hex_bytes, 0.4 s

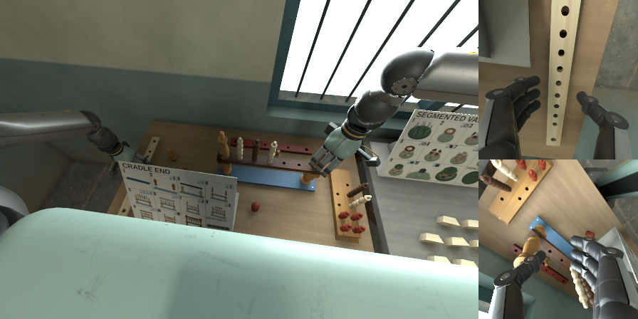R 272 510 279, -7 100 -6, -76 -9 -64, 40, tips 0 -29 145, 23 28 147, 0 28 147, -23 28 146. L -476 756 390, 4 100 0, -99 4 13, 58, tips 0 39 145, 23 -37 146, 0 -37 147, -23 -36 147. Base. Head 8 60. Camera 1543, 0 87 50, 100 0 0

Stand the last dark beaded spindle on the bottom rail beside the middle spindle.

A9D4C19688037CBAB7AEF800800800800800800800800800800800800800800800800800800898800800800800800800800800800800800800800800800800800
